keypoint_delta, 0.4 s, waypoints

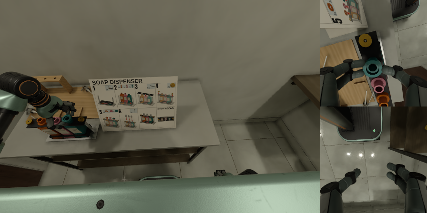R 299 727 21, 0 100 0, -5 0 100, 59, tips 0 -39 145, 12 38 146, -12 38 146. L -430 512 274, -1 100 2, -25 2 -97, 33, tips 0 25 129, 12 -25 130, -12 -26 130. Base. Camera 1476, 0 83 56, 100 0 0

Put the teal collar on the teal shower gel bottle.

R499500500501500496500500505t500499500i500501500m500501500 L500510501504500512497501484t500497499i500503500m500503498 B500501500
